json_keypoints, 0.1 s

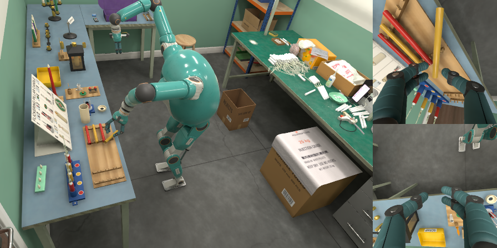R 359 -429 285, -8 -12 -99, 6 99 -12, 26, tips 0 -22 145, 12 21 146, -12 21 146. L 495 170 80, 49 12 -86, -72 61 -32, 25, tips 0 22 145, 12 -20 147, -12 -20 147. Base. Camera 605 1335 1260, -33 -66 -67, -94 32 14
{"right": {"points": [368.5, -414.5, 403.8, 357.4, -451.3, 287.8, 360.1, -406.1, 282.2], "thumb": [0.0, -22.0, 145.3], "index": [11.5, 20.7, 146.3], "middle": [-11.5, 20.7, 146.3]}, "left": {"points": [435.9, 155.4, 183.4, 478.8, 184.3, 72.7, 511.3, 156.5, 87.3], "thumb": [0.0, 21.9, 145.5], "index": [11.5, -20.5, 146.8], "middle": [-11.5, -20.4, 146.6]}, "base": [0.0, 0.0, 0.000]}

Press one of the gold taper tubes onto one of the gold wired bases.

{"right": {"points": [368.7, -414.6, 403.7, 357.5, -451.6, 287.8, 360.2, -406.1, 282.1], "thumb": [0.0, -22.5, 145.1], "index": [11.5, 21.0, 146.3], "middle": [-11.5, 21.0, 146.3]}, "left": {"points": [443.1, 156.0, 161.6, 485.8, 183.4, 50.6, 518.3, 155.9, 65.4], "thumb": [0.0, 22.2, 145.8], "index": [11.5, -20.7, 147.0], "middle": [-11.5, -20.1, 146.5]}, "base": [-0.2, 0.0, 0.000]}
